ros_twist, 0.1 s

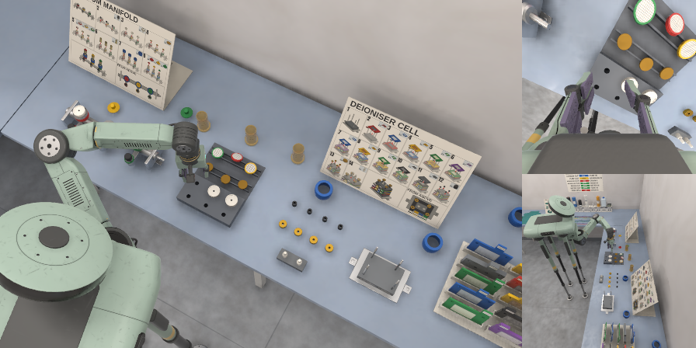R 575 -104 113, 0 1 -100, 30 -95 -1, 52. Base. Camera -63 -516 1771, 38 12 -92, 25 -97 -2

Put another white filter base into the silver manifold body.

twist: {linear: {x: -0.038, y: -0.148, z: -0.083}, angular: {x: 0.00, y: -0.02, z: -0.10}}
gripper: {position: 0.052}
cmd_vel: {linear: {x: 0.000, y: 0.000}, angular: {z: 0.00}}
